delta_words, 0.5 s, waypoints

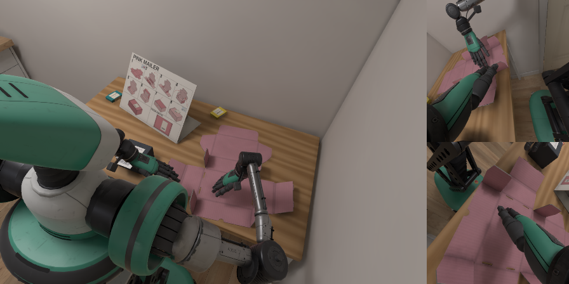R 149 891 520, 39 90 -19, -83 43 36, 30, tips 56 103 74, 27 143 97, 4 153 102, -17 145 97, -40 124 84. L -191 836 524, -2 99 -16, -100 -2 1, 29, tips 55 -104 75, 27 -143 97, 4 -153 102, -17 -145 97, -40 -125 83. Base. Camera 937, 5 74 67, 100 -6 0

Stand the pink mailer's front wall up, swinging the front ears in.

R right 7 down 24 near 1 tipaway 0 open 1t501500500i500500500m500500500r500499500l500500500 L right 67 down 27 near 107 tipnear 11 cw 4 tipright 8t500500500i500500500m500500500r500501501l500500500 B500500500
